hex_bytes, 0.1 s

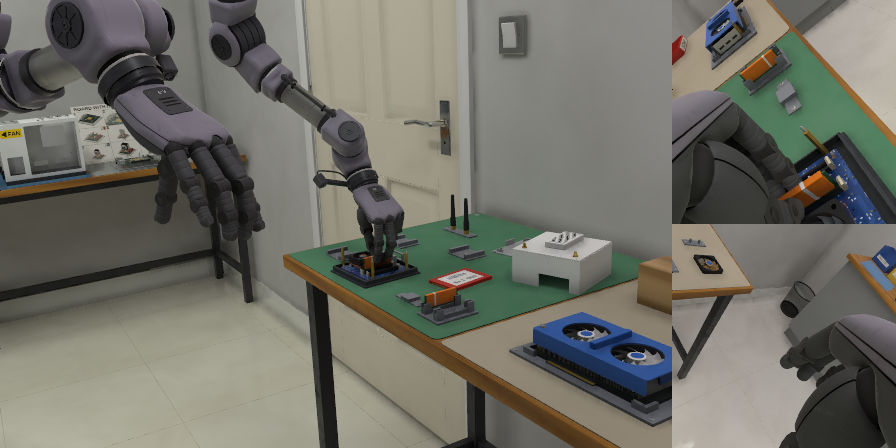R -146 172 693, 0 100 0, 85 0 -53, 96, tips 15 -12 123, 26 105 124, 5 106 125, -16 106 122, -40 102 103. L 52 432 1339, 0 100 0, -51 0 86, 3, tips 15 -38 123, 21 -56 126, 5 -56 125, -12 -43 56, -28 -40 51. Base. Camera 475, -2 26 96, 100 7 0

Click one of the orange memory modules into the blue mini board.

800800800800800800000800800800800800800800800800800800800800800800800800800800800800EBD80080D8058007EB7FF8007EB7FE800800800800800800800800800
